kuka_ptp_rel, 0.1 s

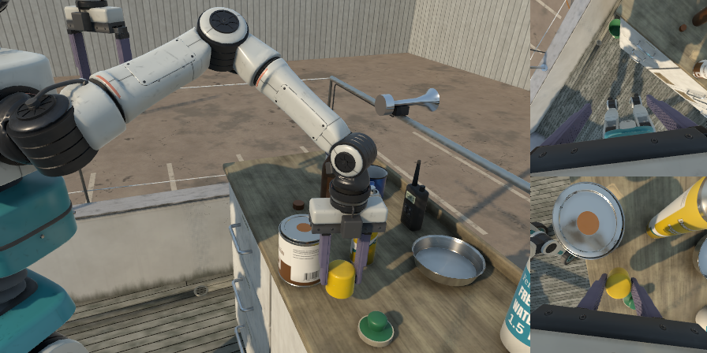R joints 110 14 119 94 69 56 53, 321 -590 77, 0 0 -100, 50 -87 0, 54. L joints 120 16 -84 93 -60 102 -98, 371 19 365, 0 0 -100, 0 -100 0, 128. Torso joints 378. Camera -263 -740 609, 78 42 -47, 47 -88 0

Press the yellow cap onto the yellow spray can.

R: PTP_REL {A1 1.56, A2 -1.45, A3 -2.44, A4 -0.78, A5 -2.23, A6 3.25, A7 2.03}
R: GRIP(51.1)
